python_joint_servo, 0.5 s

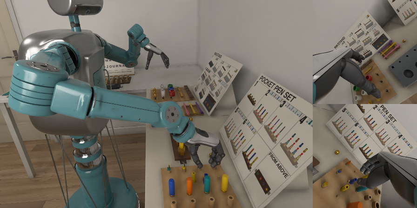R joints 112 77 -128 101 -116 28 -144, 525 -430 78, 8 1 -100, 99 10 8, 21, tips 15 29 124, 24 65 125, 7 65 125. L joints 52 48 -23 144 53 -115 56, 409 238 225, 0 0 -100, -100 0 0, 96, tips 15 12 123, 21 -106 124, 4 -106 125. Torso joints 285. Base. Camera 388 -909 492, 0 92 -40, 100 -3 -7
right.servo_j([1.953, 1.344, -2.225, 1.756, -2.030, 0.482, -2.522])
right.gripper.move(0.021)
right.move_thumb(0.015, 0.029, 0.124)
right.move_index(0.024, 0.065, 0.125)
right.move_middle(0.007, 0.065, 0.125)
left.servo_j([0.901, 0.833, -0.405, 2.505, 0.918, -2.010, 0.981])
left.gripper.move(0.096)
left.move_thumb(0.015, 0.012, 0.123)
left.move_index(0.021, -0.106, 0.124)
left.move_middle(0.004, -0.106, 0.125)
torso.move(0.285)
base.move(0.000, 0.000, 0.000)

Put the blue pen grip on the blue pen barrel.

right.servo_j([1.816, 1.291, -2.214, 1.693, -2.176, 0.379, -2.376])
right.gripper.move(0.013)
right.move_thumb(0.015, 0.033, 0.124)
right.move_index(0.024, 0.060, 0.125)
right.move_middle(0.007, 0.060, 0.125)
